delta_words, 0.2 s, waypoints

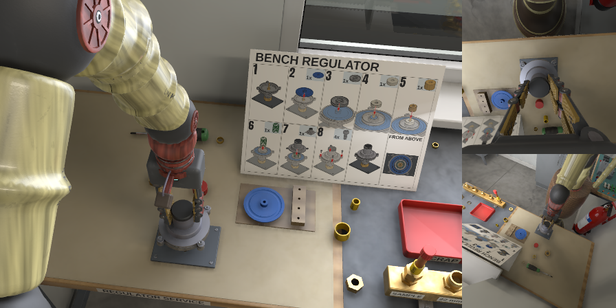R -90 813 488, 0 100 0, -99 0 13, 43. Camera 950, 0 79 61, 100 -1 0

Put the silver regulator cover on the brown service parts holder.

R left 1 up 4 tipaway 0 close 9
